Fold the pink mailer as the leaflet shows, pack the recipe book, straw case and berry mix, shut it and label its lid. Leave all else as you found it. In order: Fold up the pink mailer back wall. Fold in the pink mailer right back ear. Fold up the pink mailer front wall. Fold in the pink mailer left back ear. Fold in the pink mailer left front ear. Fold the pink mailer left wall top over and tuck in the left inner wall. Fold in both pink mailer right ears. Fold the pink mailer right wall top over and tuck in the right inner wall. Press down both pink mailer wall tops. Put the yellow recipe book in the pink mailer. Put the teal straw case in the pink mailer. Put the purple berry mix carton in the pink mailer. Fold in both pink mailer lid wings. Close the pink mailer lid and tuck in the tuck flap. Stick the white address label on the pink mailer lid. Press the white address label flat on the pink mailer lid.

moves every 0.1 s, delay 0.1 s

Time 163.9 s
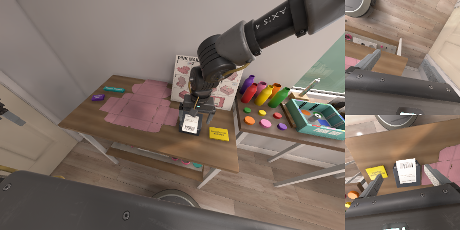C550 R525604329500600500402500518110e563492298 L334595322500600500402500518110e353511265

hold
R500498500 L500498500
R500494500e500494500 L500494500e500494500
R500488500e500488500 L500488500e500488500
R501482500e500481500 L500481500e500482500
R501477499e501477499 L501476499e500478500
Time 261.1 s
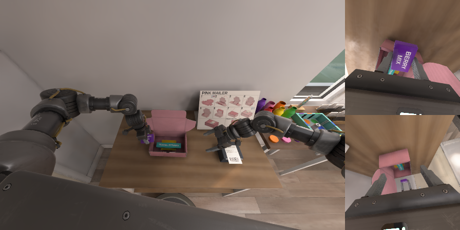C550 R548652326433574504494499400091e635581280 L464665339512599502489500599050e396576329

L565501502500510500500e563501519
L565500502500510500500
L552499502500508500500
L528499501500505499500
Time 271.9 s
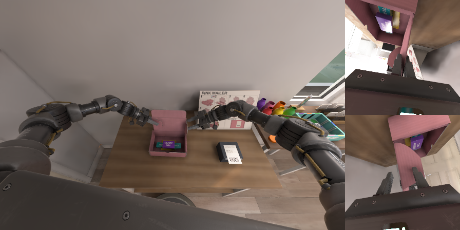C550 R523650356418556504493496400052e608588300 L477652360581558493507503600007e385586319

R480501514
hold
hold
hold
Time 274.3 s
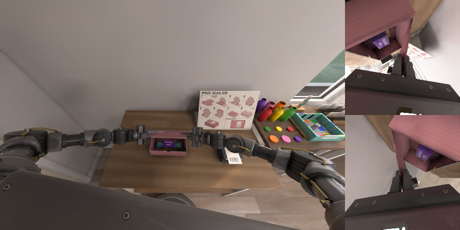C550 R514656343419541542496567426007e619607278 L477658346582545536505433574007e370596297

hold
L500500500500500500540
L500500500500500500540
L500500500500500499540
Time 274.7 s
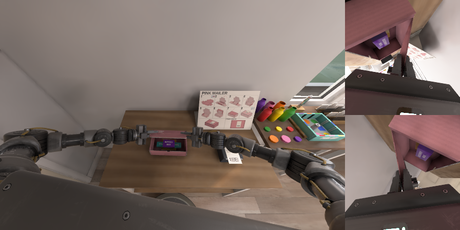C550 R514656343419540542495567426007e619607278 L477658346582546536506432573015e370596297

R500502500499500501500 L500500500499499499537
hold
L501500500500500500500
hold
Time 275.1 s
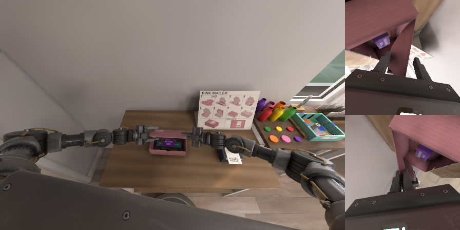C550 R514656343419540542495567426007e619607278 L477658346582545536505433574059e370596297

hold
L491499498500498501500
L474497492499496502500
L459492487499495503500
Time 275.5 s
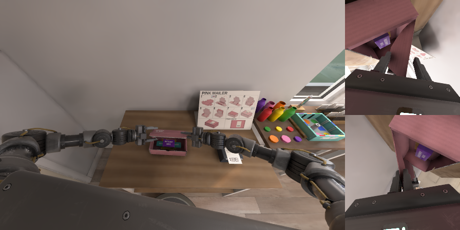C550 R514656343418540542495567426007e618607278 L475658345581546537504433574059e369596296

L454486486499497502500
L461475490494498503500
L474462496486497505500
L490453502479496508500
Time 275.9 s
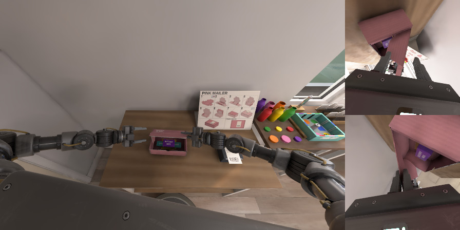C550 R514656343419540542495567426007e619607278 L459650341577551538504437578059e359585288

L504452506475495510500
L518458510475495511500e518477543
L532467513478496511500e535484559
L544479511483497509500
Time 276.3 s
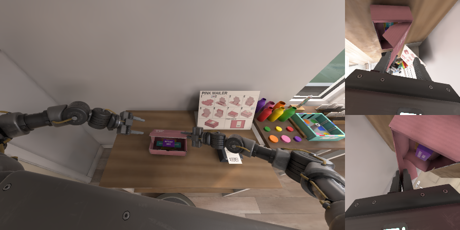C550 R514656343418540542495567426007e619608278 L461633343567570524504465593059e358572296

L552492504490499506500
L555501498495500502500
L555504496
L554505495498500500500
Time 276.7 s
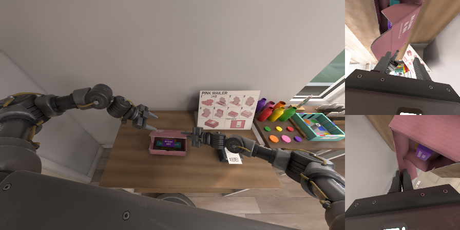C550 R514656343418540542495567426007e618607278 L478630344562577515504477597059e375572316

L553505496
L543507491
R500501500498500501500 L524510482499500500500
L506517476
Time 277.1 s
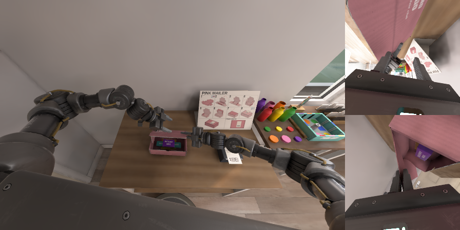C550 R514656343418540542495567426007e618607278 L499632340562577514505479598059e393578327

L498523476e497515493
R499502500 L497530481501500500500
R500501501501501502500 L499537487
R500501500504502502500 L500542493503500500500
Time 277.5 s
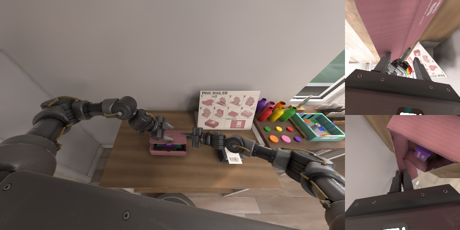C550 R514657342419541541497567426007e619607278 L500641333562577514504478598058e395584326

R500503498507501502500 L500541500505501500500
R499503497509501502500 L499537505508500500500
R498504495511501502500 L499534509509500501500
R498508492512500501500 L499527511511500500500
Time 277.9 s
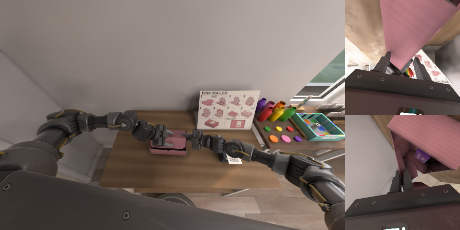C550 R514659342419536547496575434007e618610275 L500656332563575519504472596060e393595319

R499510491513499501500 L499523510511500500500
R499510492513499502500 L499519507509499500500
R499511492512499502500 L498516504507499501500
R499511492511498501500e494510492 L498514501
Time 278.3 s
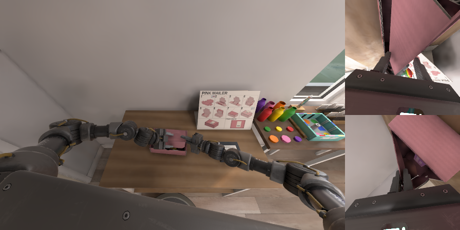C550 R514662340420527553496586450007e617616270 L500663335564572528504460592060e392603313

R499511492511498501500e494509493 L498512498
R499509493508498501500 L499510498
L499506499
hold
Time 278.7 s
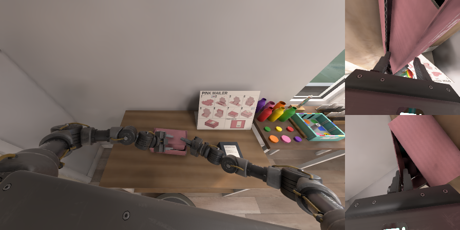C550 R514666338420520556497593463007e614620267 L500667334563571530504458591061e392606310

hold
R499501497499499502524 L500502504497502504500
R501501497 L500501506495503507500
R512499497499502500500 L500501507494503506500
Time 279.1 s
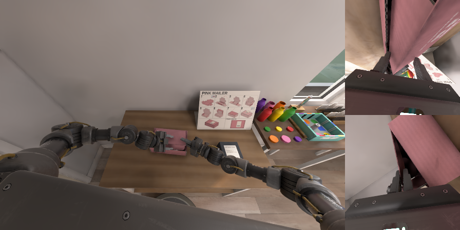C550 R514666338420519557497593463008e614620267 L500667334562574528507460591061e393606311

R526496497499505498500 L500500504494501504500
R537493492 L498500500494500502500
R543490487500502500500 L498499498494500501500
R549486486 L498499498494500501500
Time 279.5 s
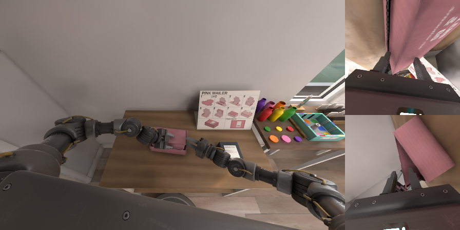C550 R524664335423521560496593463031e620618262 L500667335558578522509467594061e396602316

R549482488 L498498498494500501500
R534486493 L498499497494500501500
L498499497494500501500
L499499497495500500500
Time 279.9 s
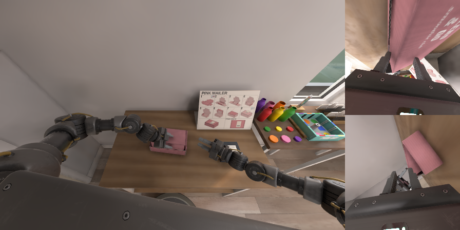C550 R540658331423521560496593463031e633609254 L499666334558580516510474596060e396600318

L499499498497500500500
hold
hold
R501500499 L501499499499500500500
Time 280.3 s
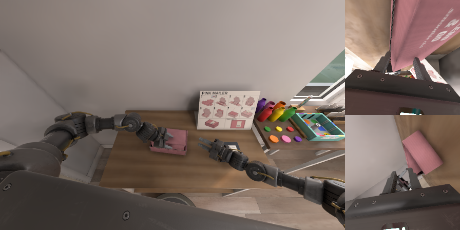C550 R540658331423521560496593463031e634609254 L499665333558581513510477597060e397599319

R502500498 L501499498498500500500
L501499498496500500500
L499499498495500501500
L499500497495500501500
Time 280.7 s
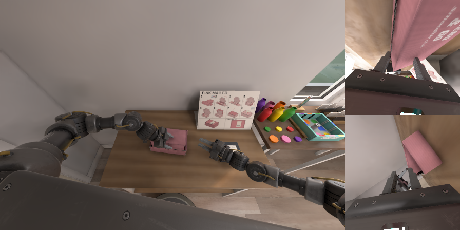C550 R541658331423521560496593463031e634609253 L499665333557581511510480598060e397599319

L498502497495500501500
L497504496493500500500
L497506496492500501500
L496509497491500501500
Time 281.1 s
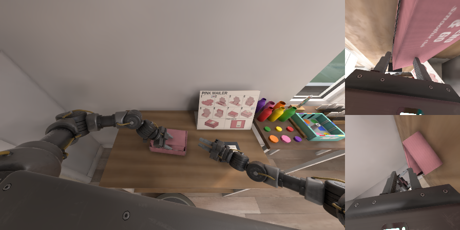C550 R541658331423521560496593463031e634609253 L499666332557582504510488599059e398598320

L497510498491500501500
L497511499491500501500
L497511499492500501500
L498510500494500501500
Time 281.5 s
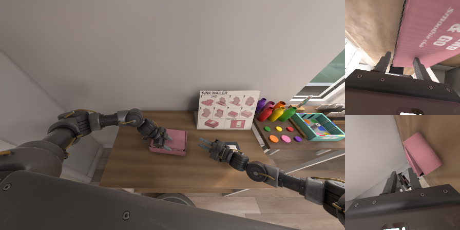C550 R541658331423521560496593463031e634609253 L498669331556583495510499599059e400598321

L498508500496500501500
L499505500
hold
L500502499
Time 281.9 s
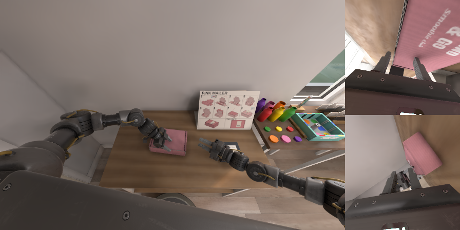C550 R541658331423521560496593463031e634609253 L497672331555583490510505599059e401599321

L500501499
hold
hold
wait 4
R519501486503504499500 L496485504
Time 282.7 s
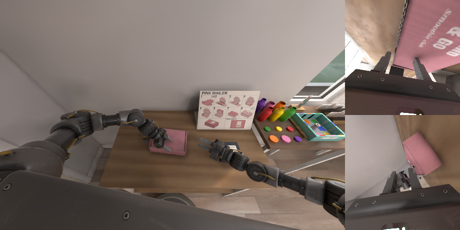C550 R541658331423521560496593463031e634609253 L497672331555583490510505599059e401599321

R538503473507508498500 L489471509500500499500
R551504463509510497500 L476469520501501498500
R552504462510510497500 L465479528501502497500
R552504463509510497500 L457486536502502497500
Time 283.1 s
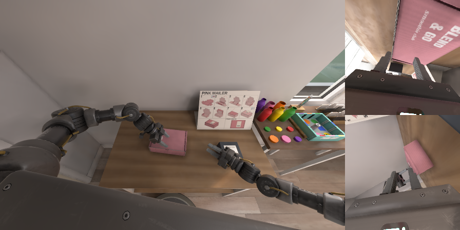C550 R555659321430517569495596471031e639607242 L491663336556582490511504599059e397594322

R550504466509510497500 L454488538502501496500
R550504466509510497500e509490466 L454489538502501496500e477479495
R551504464509510498500e506492469 L457489536502501497500
R551504463509511498500e503495471 L473492523501501498500
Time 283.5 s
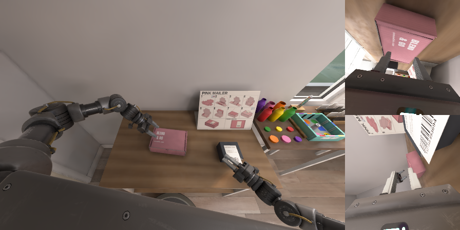C550 R575661306440512579497599483031e645603226 L474659350560579491513501599059e387586319

R551505465509511498500 L489497509
R549510470509511497500
R542517479509510498500
R522526498506507498500
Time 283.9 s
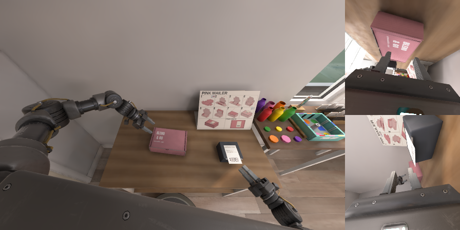C550 R594664293452504588499600495031e644602215 L468657355561579491514500599059e384583319

R503531515504504499500
R495522518
R496511510
hold
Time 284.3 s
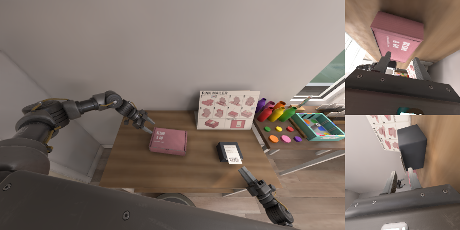C550 R597673296457500590500600501031e636613214 L469657354561579491514500599059e384583319

hold
R500500499
hold
R499500502
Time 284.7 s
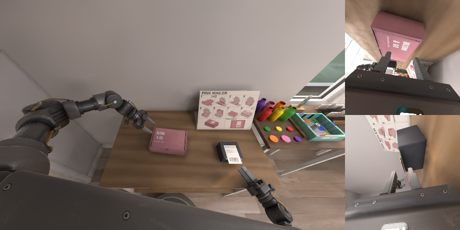C550 R597673297457500590500600500031e636614215 L469657355561579491514500599059e384583319

R495500509
R491500517
R488500523
R489500523
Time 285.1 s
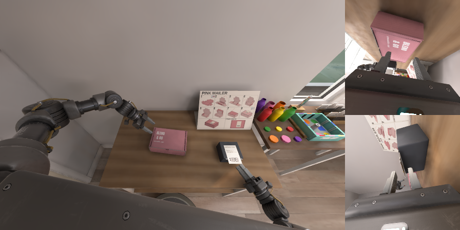C550 R595673301457500590500600500031e635614217 L469657355561579491514500599059e384583319

R492499515
hold
hold
hold
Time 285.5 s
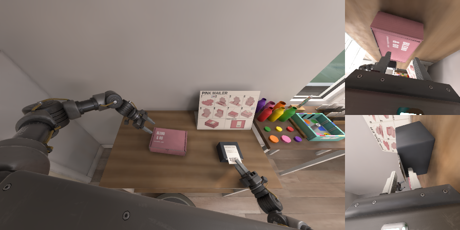C550 R592673306457500590500600500031e634616220 L469657354561579491514500599059e384583319

hold
R500500500500500500469 L500500500500500500460
L500500500500500500460
L500500500500500500460
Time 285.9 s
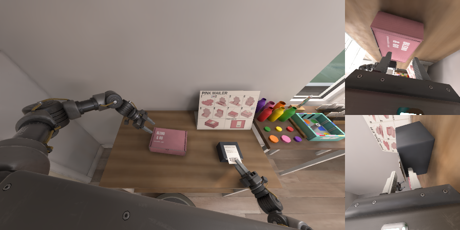C550 R592673306457500590500600500029e634615220 L469657354561579491514500599049e384583319

L500500500500500500471
hold
hold
R502497497
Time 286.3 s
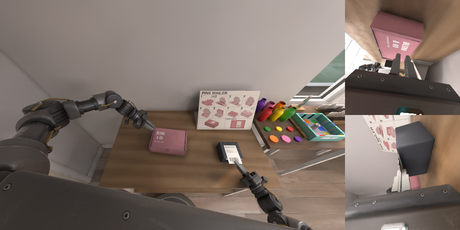C550 R592673306457500590500600500000e634616220 L469657355561579491514500599012e384583319

R504492492
R506484487
R507474486
R505463487
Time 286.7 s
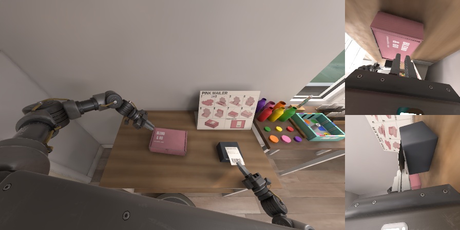C550 R593670303457500590500600500000e637613218 L469657354561579491514500599012e384583319

R501454487500501500500
R486459494
R465474506500501501500e503496507
R446490517500502501500
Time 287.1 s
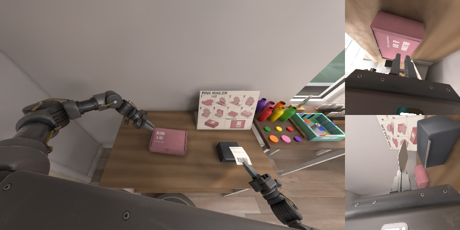C550 R591654300458500591500600500000e645600215 L469657355561579491514500599012e384583319

R439499523500502500500
R438501523500502500500
R438501523500502500500
R438502522500502500500e463540521
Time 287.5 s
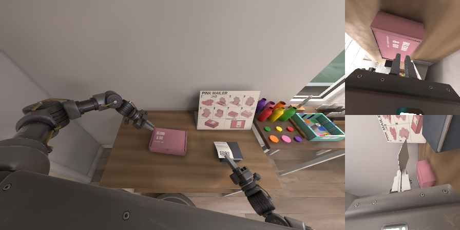C550 R568653308461500592500600500000e639611220 L469657354561579491514500599012e384583319

R438502522500502500500e459539523
R439502523500502500500e455537524
R439502523500502500500e451535522
R439501523500502500500e448532522
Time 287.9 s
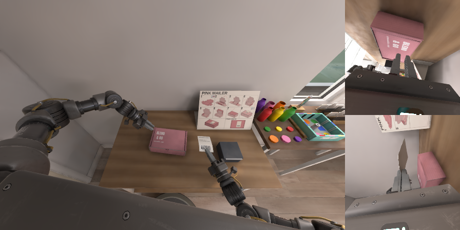C550 R544653317464500593500600500000e623626229 L469657355561579491514500599012e384583319

R439501522500502500500e444529521
R439501522500503500500e442525520
R439502522
R439502523499502500500
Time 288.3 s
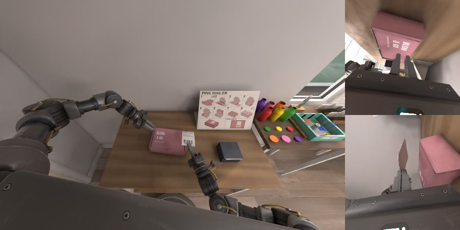C550 R520654327467499594500600501000e601638238 L469657355561579491514500599012e384583319

R439502523499502500500
R452501518499502500500
R474500509
hold
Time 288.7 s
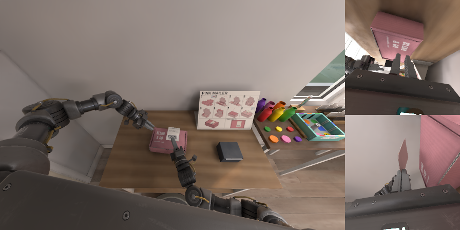C550 R499655335469500595500600500000e578643244 L469657354561579491514500599012e384583319

R502500499500500500500
R502500499
hold
L499500500
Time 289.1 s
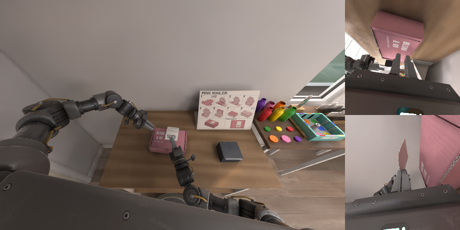C550 R498655335469500595500600500000e575643245 L469657355561579491514500599012e384583319

R499500500
L499499500
hold
hold
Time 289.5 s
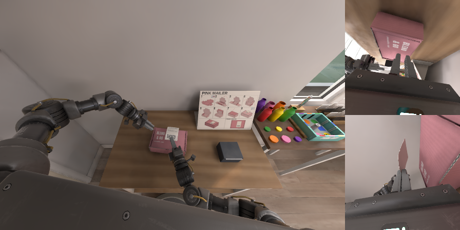C550 R498655335469500595500600500000e575643245 L468657355561579491514500599012e384583319

hold
R499517500 L517502500500500501500
R498532500e488502498 L535503500501501502500
R499536499e486502498 L547504499501501502500
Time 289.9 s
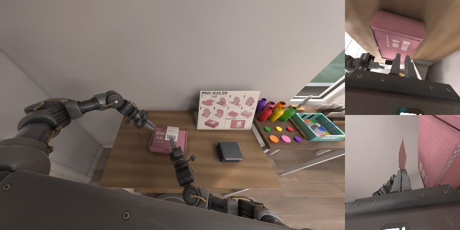C550 R498656335469500595500600500000e575643245 L470657355561579491514500599012e385583320

R501526500 L547504500500500502500
R500514500 L547504499500500502500
L545504500500500502500
L539510499501500502500
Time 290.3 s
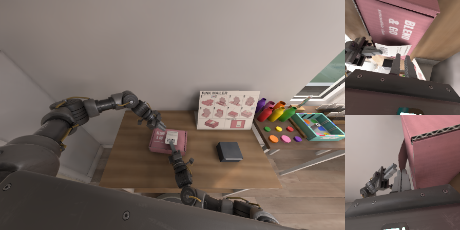C550 R498668335469500595500600500000e570644244 L491659354558581491515500599012e399587326

L531517499
L518523498
R500500500 L506525499500500501500
L500524499
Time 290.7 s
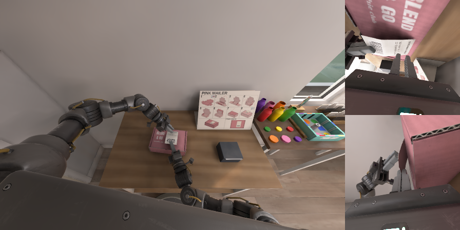C550 R498667335469500595500600500000e570644244 L501665354557582492515500599012e410591329

L500520499
L500511500
hold
hold
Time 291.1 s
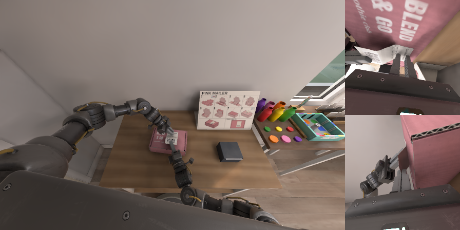C550 R498668335469500595500600500000e570644244 L501672354557582491515500599012e413595328

R500500499500500500514 L499504500500500500500
hold
hold
R501500501
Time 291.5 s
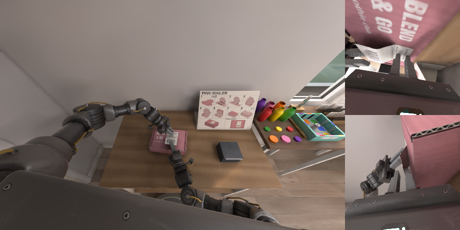C550 R498668335469500595500600500014e570644244 L501672354557582492515500599012e413595328

R502500499
R504500490
R508500479
R510499471
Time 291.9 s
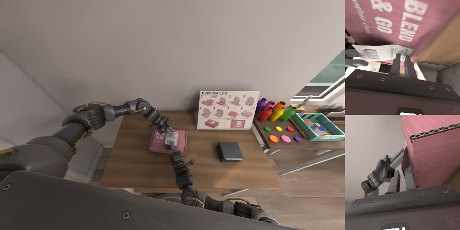C550 R499668332469500595500600500015e571644243 L501672354557582492515500599012e413595328

R511496467 L499502499
R512487462 L499493498
R513479460 L499484495
R509482472 L498478485
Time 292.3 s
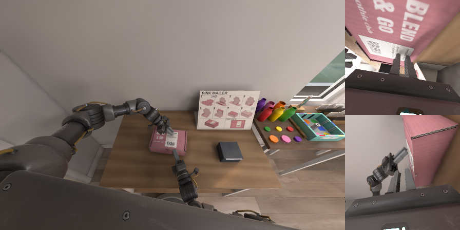C550 R503664318469501595500600499015e578645234 L501671353557582491515500599012e412594327

L496482471e480494496
R500498498501501500500 L495493465
R499500501 L495503467
L496513478
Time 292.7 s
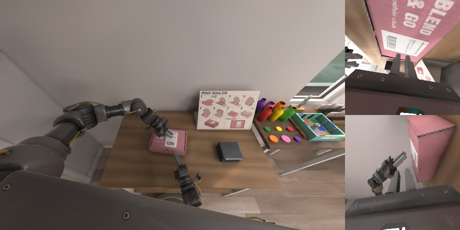C550 R505661314470500595500600500015e582645230 L500665345557582492515500599012e406593327

L498518489
L500518497
L501514499
hold
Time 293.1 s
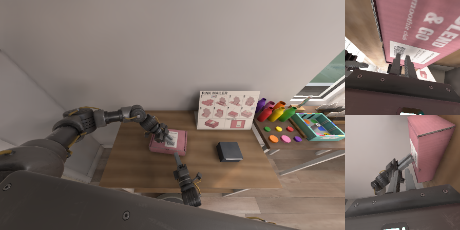C550 R505661313470500595500600500015e581645229 L499672339557582491515500599012e404597323

L500501500
L500490500
L500480500
L500481501
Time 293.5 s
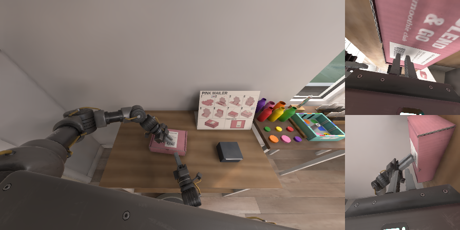C550 R505661313470500595500600500015e581645229 L499670338557582491515500599012e404597323

hold
hold
hold
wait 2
L501500499
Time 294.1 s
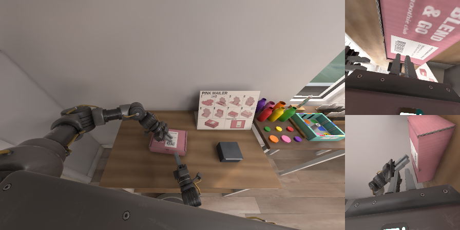C550 R505661313470500595500600500015e581645229 L499667339557582491515500599012e403595324

R501500499 L502500499
hold
hold
hold
